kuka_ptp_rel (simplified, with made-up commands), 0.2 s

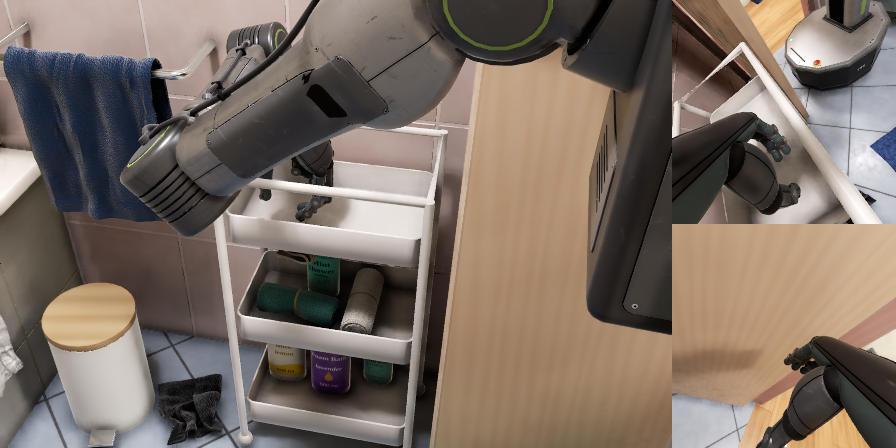R joints -7 41 134 30 -83 26, 447 -407 678, 0 0 -100, 100 0 0, 114, tips 18 -13 147, 25 124 148, 5 125 149, -15 125 145, -33 123 122. L joints 8 48 83 64 -93 -90, 470 588 571, -1 35 -94, -3 94 35, 45, tips 18 -26 148, 28 -90 149, 8 -87 149, -12 -48 78, -25 -47 70. Torso joints 578. Camera -431 242 1254, 76 22 -61, 28 -96 0

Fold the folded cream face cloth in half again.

L: PTP_REL {A1 -0.08, A2 0.08, A3 0.40, A4 -0.45, A5 -0.07, A6 0.30}
L: GRIP(45.1)
